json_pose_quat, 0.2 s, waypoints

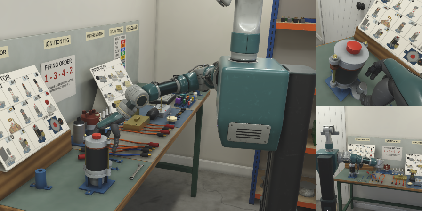R 490 -215 113, -1 24 -97, 99 17 3, 44, tips 15 17 124, 24 76 125, 6 76 125, -10 40 66, -21 39 60. Base. Camera 158 1022 656, 11 -95 -28, -99 -13 4
{"arm": {"position": [0.490, -0.215, 0.113], "rotation": [0.081, -0.638, -0.760, -0.089], "gripper": 0.044, "thumb": [0.015, 0.017, 0.124], "index": [0.024, 0.076, 0.125], "middle": [0.006, 0.076, 0.125], "ring": [-0.010, 0.040, 0.066], "little": [-0.021, 0.039, 0.060]}, "base": [0.000, 0.000, 0.000]}

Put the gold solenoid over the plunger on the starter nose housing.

{"arm": {"position": [0.490, -0.217, 0.112], "rotation": [0.082, -0.638, -0.760, -0.090], "thumb": [0.015, 0.018, 0.124], "ring": [-0.010, 0.040, 0.065]}, "base": [0.000, -0.014, 0.000]}
